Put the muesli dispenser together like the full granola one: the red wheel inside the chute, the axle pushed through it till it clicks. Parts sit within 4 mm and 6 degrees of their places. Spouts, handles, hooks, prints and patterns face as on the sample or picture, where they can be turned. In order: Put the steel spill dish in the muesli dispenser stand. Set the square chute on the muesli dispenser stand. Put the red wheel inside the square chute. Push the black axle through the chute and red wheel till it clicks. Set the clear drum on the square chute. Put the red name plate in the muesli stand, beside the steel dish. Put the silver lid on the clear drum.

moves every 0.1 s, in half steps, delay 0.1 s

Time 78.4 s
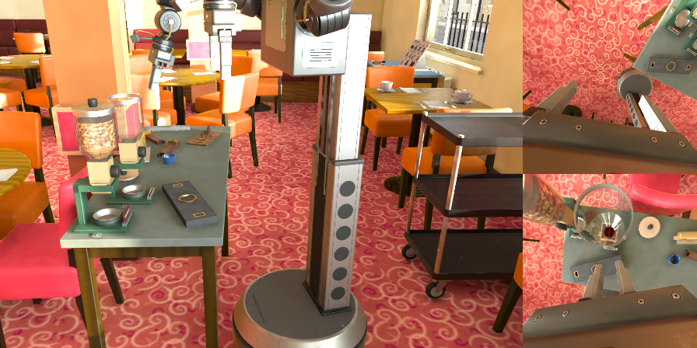C522 R414576617474596490464500593022e421486677 L479542495500600500473500596110e540454498

R529544614511540490500e488514547
R523544615510540492500e488518549
R519544616510540494500e493506546
R515544615510540494500e495502544
R513542613511540497500e493512546
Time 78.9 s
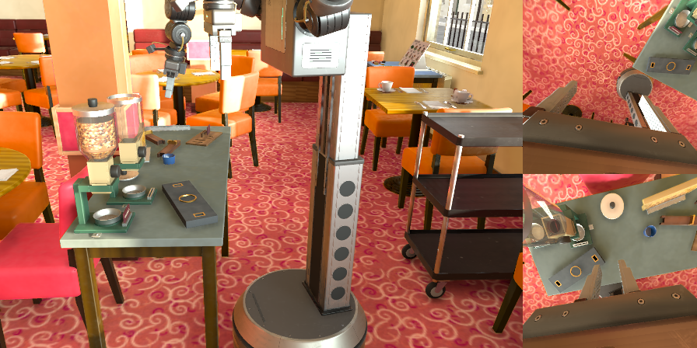C522 R421587646479598506498494600030e419487689 L479542495500600500473500596110e540455498

R513540613511540497500e494522550
R513540613513540499500
R512540610513540499500
R511542612512540501500
R511540612512540503500
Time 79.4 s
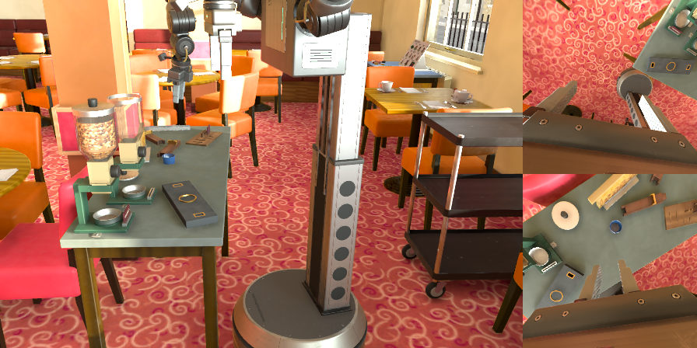C522 R424597673485597521532484594030e418492702 L479542495500600500473500596110e540455498

R514540611514538503500
R512538608515538506500e501532546
R512538608515538506500e504530544
R512538608515538508500e506534549
R513538606514538510500
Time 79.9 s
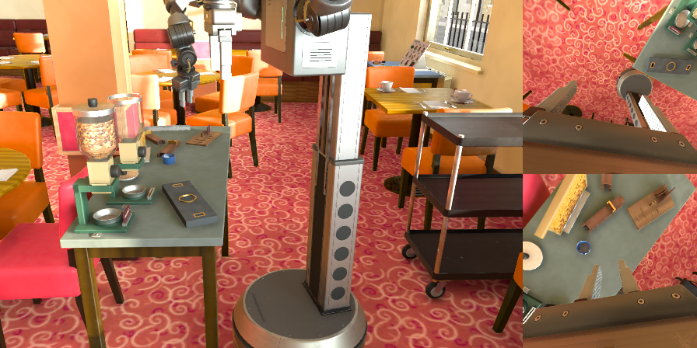C522 R427607701491593536561477575030e418501716 L479542495500600500473500596110e540454498

R511538606516538510500
R512536608516538510500
R511536606516536512500
R511536604517534515500
R512536602517534515500
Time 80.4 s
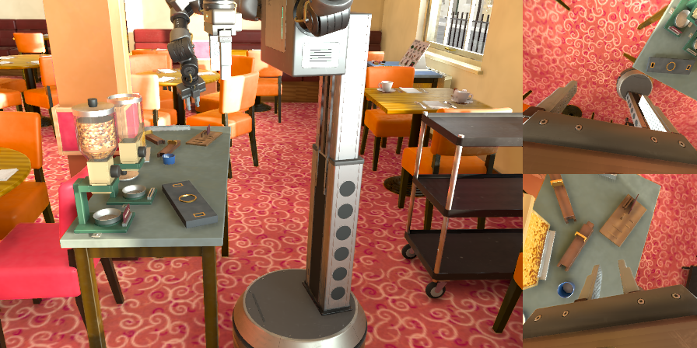C522 R429617728497587550584475548030e421511730 L479542495500600500473500596110e540454498

R513536604519534515500
R511534604518534517500
R513536604518532517500
R510534599518530519500
R512536600518530519500
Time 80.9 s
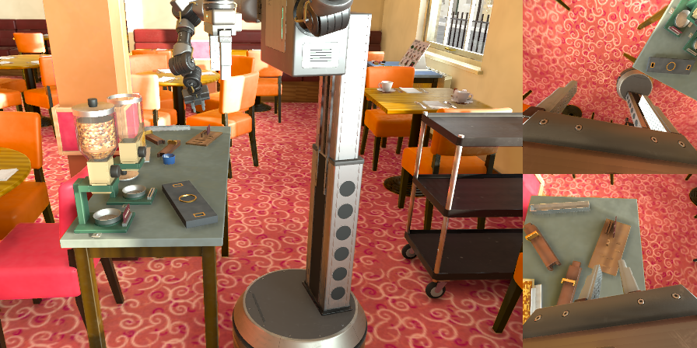C522 R432626754502578563597483518030e426521741 L479542495500600500473500596110e540454498

R512540602518530521500e535552544
R512544602518528519500e543562550
R510550599515522516500e549562551
R510554591511514513500e550556547
R508552568506506508500e541550533
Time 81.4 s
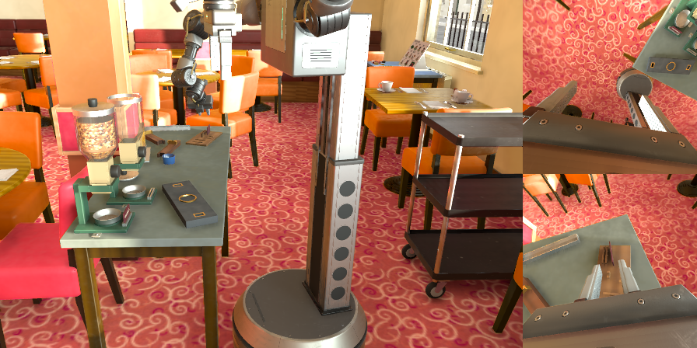C522 R434637779507568573600497493030e434534752 L479542495500600500473500596110e540455498

R506546543e530540520
R500530518e520528511
R499512504e513514507
R500502500
R500500500500500500500
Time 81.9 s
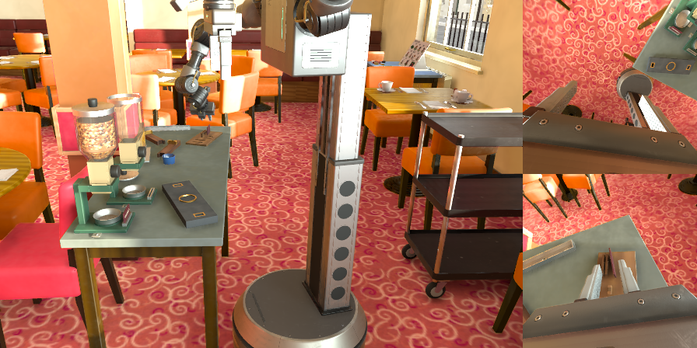C522 R435645787506567574600500492030e441543757 L479542495500600500473500596110e540454498

hold
hold
hold
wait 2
R502498499
hold
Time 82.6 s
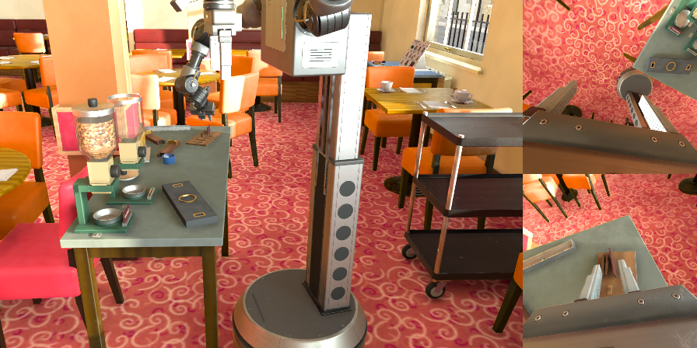C522 R435645787506567574600500492030e442543757 L479542495500600500473500596110e540454498

hold
hold
R501516504
R500532508e507526496
R501546511e514538495
R501552513e517542496
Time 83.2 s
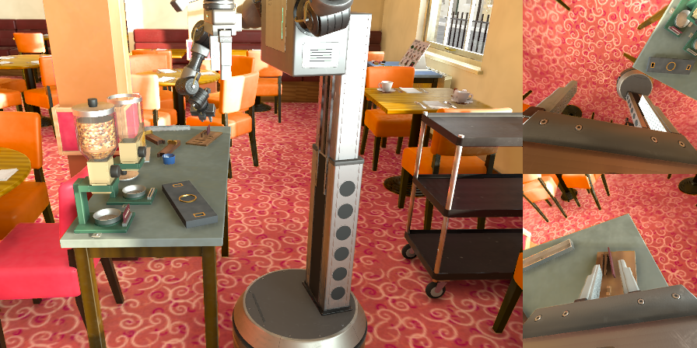C522 R436648788507567574600500491030e442545756 L479542495500600500473500596110e540454498

R503548513e518540494
R501538511
R501526506
R499518504
R500508502
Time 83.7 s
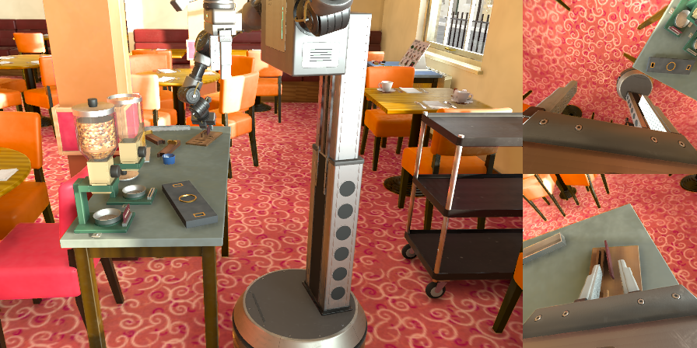C522 R436659791507567574600500491030e445554754 L479542495500600500473500596110e540454498

hold
hold
hold
R500500500500500500470
hold
hold
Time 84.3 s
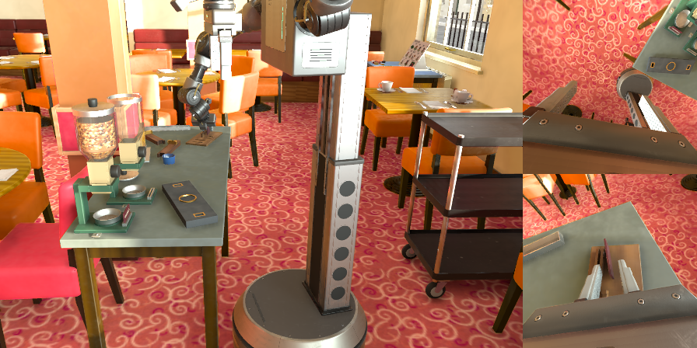C522 R436660791506567574600500492026e445555754 L479542495500600500473500596110e540454498

hold
hold
hold
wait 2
R502484500
R500466500
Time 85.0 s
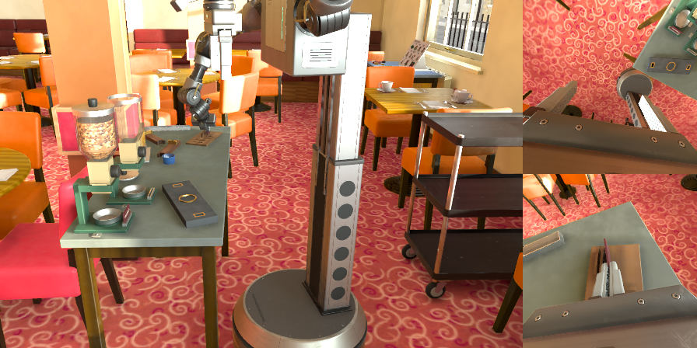C522 R436660791506567574600500492002e445555754 L479542495500600500473500596110e540454498

R498452491500500502500
R495450478497502503500
R490454448494508509500
R485466420488516516500
R483480411484522523500
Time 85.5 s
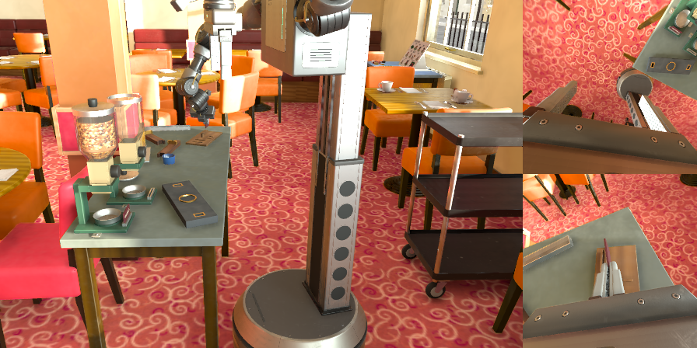C522 R435649784506570572599504488002e445547759 L479542495500600500473500596110e540454498

R483490420482524524500
R487496427480526524500
R488500433480528524500
R487500435480530524500e497488503
R487500435480530522500e496490501
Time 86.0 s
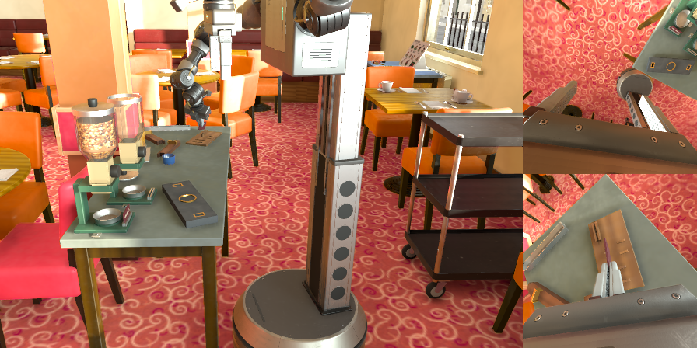C522 R431647765504581558591520465002e444544759 L479542495500600500473500596110e540454498

R488500433479530519500e498492501
R488502433479530519500e501494504
R486502433479530519500e501494504
R488500433479530518500
R488500431477532517500
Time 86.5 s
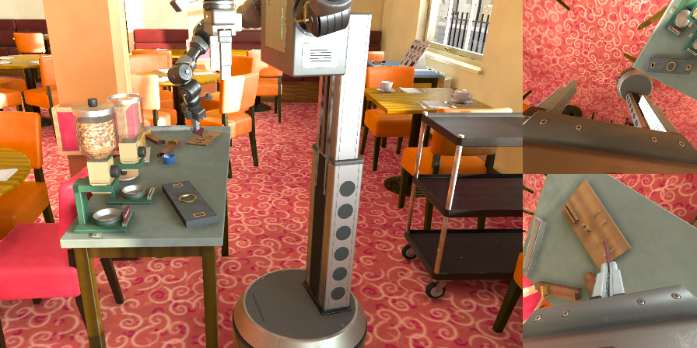C522 R428647748502591542574526439002e443542759 L479542495500600500473500596110e540454498

R488500433478532515500
R488502433478534513500
R486500431478534513500
R486500431479534511500
R488498433477532509500
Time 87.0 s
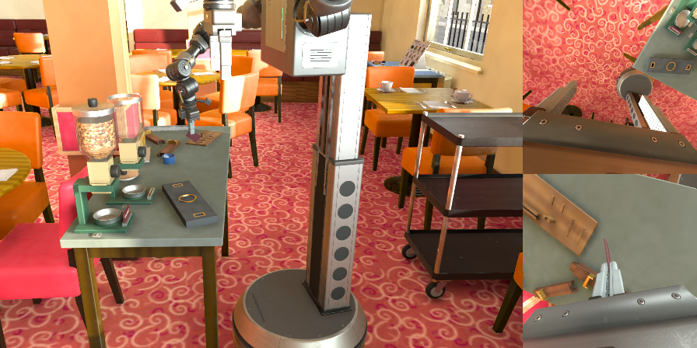C522 R425647731500597524550521416002e443543759 L479542495500600500473500596110e540454498

R488500431477534509500
R488500433478534507500
R486500431476536506500e496504493
R486498431476534504500
R489498429476534504500
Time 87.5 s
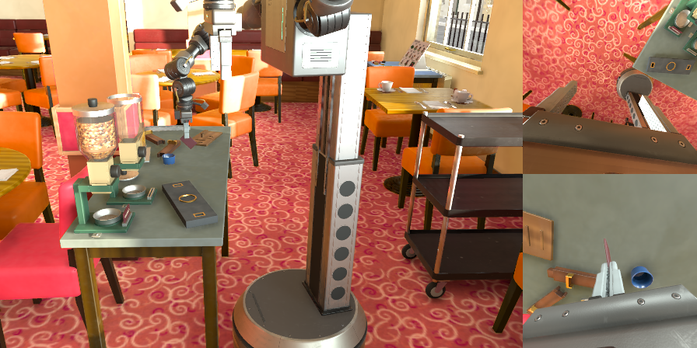C522 R422647714498600505521505402002e443544758 L479542495500600500473500596110e540454498

R489498429477534502500
R489498429477536501500
R488500431476534498500
R488500431476534498500
R488498431476534498500
